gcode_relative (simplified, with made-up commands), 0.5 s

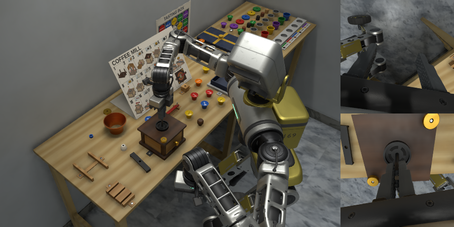R 364 -152 169, 0 0 -100, -58 -81 0, 7. L 301 260 183, 0 0 -100, 97 -26 0, 63. Base. Camera 430 829 1140, -7 -71 -70, -99 10 0

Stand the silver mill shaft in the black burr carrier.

T1 G91 G1 X-0.1 Y0.0 Z-2.0 A0.0 B0.0 C0.0 S21.9
